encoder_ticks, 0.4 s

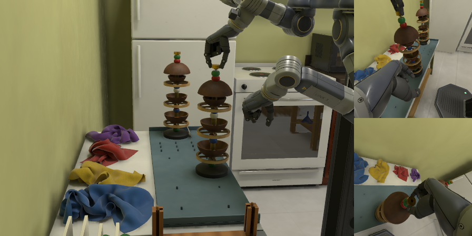R joints -8 111 -99 80 80 -105 119, 470 56 408, 1 0 -100, 81 -59 1, 14, tips 13 27 124, 16 67 126, 7 45 63, -10 43 56, -22 41 51. L joints 85 38 -72 108 81 -96 -22, 354 218 253, -29 -31 -91, -72 70 0, 19, tips 15 -23 125, 16 -71 125, 6 -43 74, -10 -40 66, -22 -39 60. Torso joints 735. Base. Camera 747 1347 601, -11 -95 -28, -99 11 1
1957,3310,925,2955,2954,858,3397,14,13,27,124,16,67,126,7,45,63,-10,43,56,-22,41,51,3018,2476,1230,3276,2972,953,1795,19,15,-23,125,16,-71,125,6,-43,74,-10,-40,66,-22,-39,60,735,0,0,2048

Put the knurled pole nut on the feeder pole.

2077,3307,982,3089,2887,1013,3160,22,14,22,124,15,71,126,7,44,68,-10,41,59,-22,40,54,3017,2477,1230,3278,2972,953,1798,19,15,-23,125,15,-71,125,6,-43,74,-10,-40,66,-21,-39,60,734,0,0,2048
